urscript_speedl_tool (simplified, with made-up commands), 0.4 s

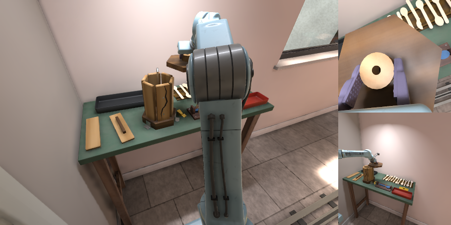R 106 229 715, -10 71 70, 99 2 12, 47. Base. Head -21 38. Camera 1593, 0 61 79, 100 0 0

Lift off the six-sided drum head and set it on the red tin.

speedl(in_tool([-0.034, 0.239, 0.093, -0.11, -0.01, 0.11]), a=5)
rq_move(124)
set_base([0.000, 0.000, 0.000])
set_head([0.00, 0.00])
